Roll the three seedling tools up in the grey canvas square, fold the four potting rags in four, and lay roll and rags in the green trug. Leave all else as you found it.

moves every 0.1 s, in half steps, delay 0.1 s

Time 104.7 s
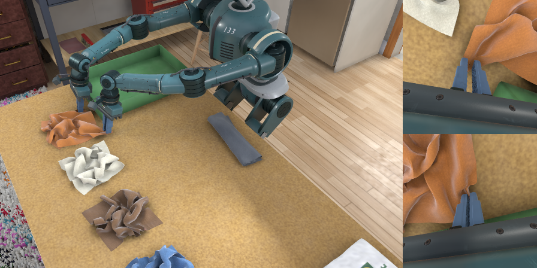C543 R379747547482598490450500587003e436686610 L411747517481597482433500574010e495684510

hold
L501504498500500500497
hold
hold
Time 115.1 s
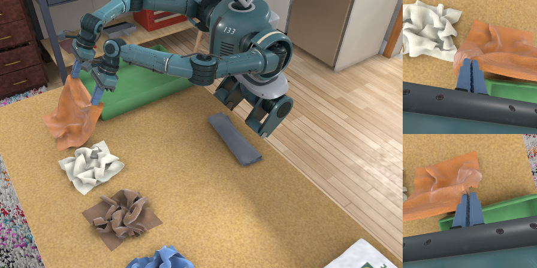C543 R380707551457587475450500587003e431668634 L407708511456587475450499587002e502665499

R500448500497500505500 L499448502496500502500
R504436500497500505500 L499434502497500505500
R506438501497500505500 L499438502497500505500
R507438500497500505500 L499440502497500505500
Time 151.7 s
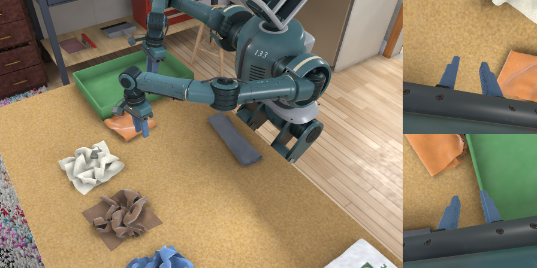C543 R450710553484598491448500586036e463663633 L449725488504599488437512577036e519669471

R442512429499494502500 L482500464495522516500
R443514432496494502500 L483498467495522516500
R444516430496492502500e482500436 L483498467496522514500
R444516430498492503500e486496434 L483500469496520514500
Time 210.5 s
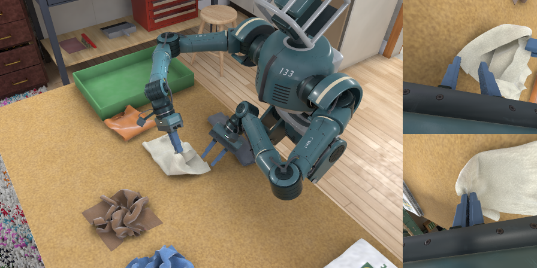C543 R484728470533581452453558566003e471685572 L506739471441574470424461552032e559698415

L497502498477524491500
L496504500478524490500
L496502500478524490500e489476507
L495502501477524491500
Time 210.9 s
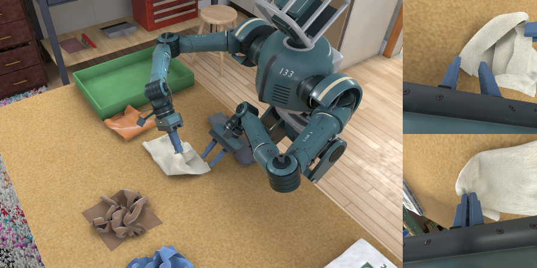C543 R484727470534581452454559566003e471686572 L506740471440573468435479573032e555688416

L493504500477524491500
L493506500477524491500
L491506499477524491500
L491506499480522491500
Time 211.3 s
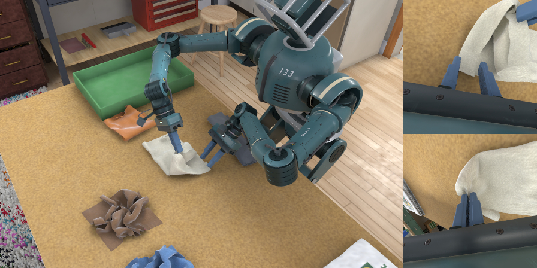C543 R484728470534581452453559566003e471686572 L504740471439571467447494585032e553685417

L493502500487514495500
hold
hold
hold
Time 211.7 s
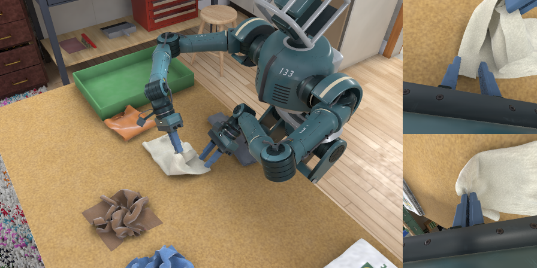C543 R484728470534581452453559566003e471686572 L503741471438570466457505590032e552683418

L498508503502498501500
L496514507e492508509
L496516507502498501500e491508511
L498514503502498501500e496506502
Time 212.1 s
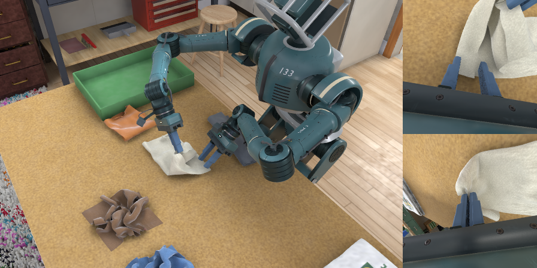C543 R484727470534581452453559566003e471685572 L502743472438570466455504589032e551684420

L502512501e499508502
L500508500e499504502
L500506500
hold
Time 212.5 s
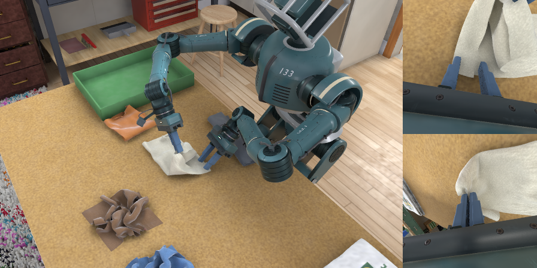C543 R484727470534581452453559566003e471685572 L502745473438570466455504589032e551685420

hold
L501502498501500498497
L502502497
L503502495500500500497
L503502495
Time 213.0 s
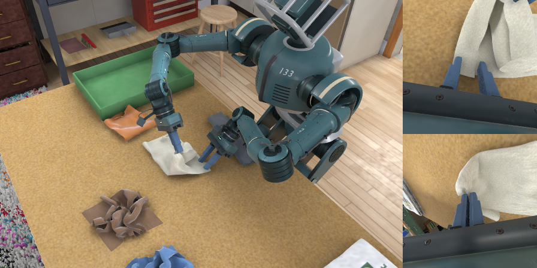C543 R484728470534581452453559566003e471686572 L502745472438571466455503589026e551685419

L503502495501498498497
hold
L502502497500500500497
L503502495
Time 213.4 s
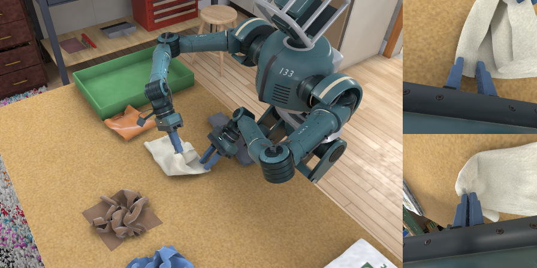C543 R484728470534581452453559566003e471686572 L503745472438571466455503589021e552685419

L503502495498500499497
L501502494
L501502494501500498497
L504502493
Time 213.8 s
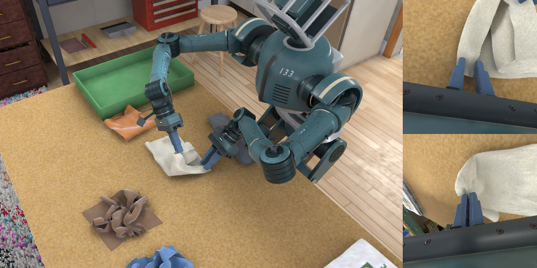C543 R484728471534581452453559566003e471686572 L503745471438570466455504589016e553685418

L503502495500500500497
L502502497
L502502497500500500497
L503502495
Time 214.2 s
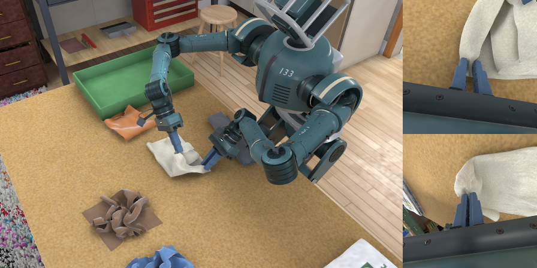C543 R484728471534581452453559566003e471686572 L504745470438570466455503589009e553685417

L500502496501500498497
hold
hold
hold
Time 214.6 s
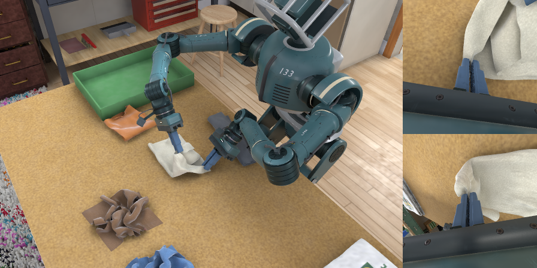C543 R484728470534581452453559566003e471686572 L504745469438571466455503589005e554685417

L500502500500500500497
hold
hold
hold
L501494498503500499500
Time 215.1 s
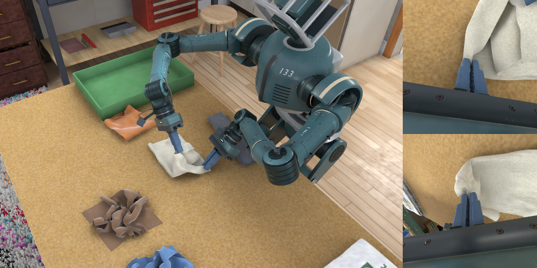C543 R484728470534581452453559566003e471686572 L504745469438571466455503589004e554685417

L502484497507500500507
L502480492511500502500
L504482489511500502500
L508486486512500500500
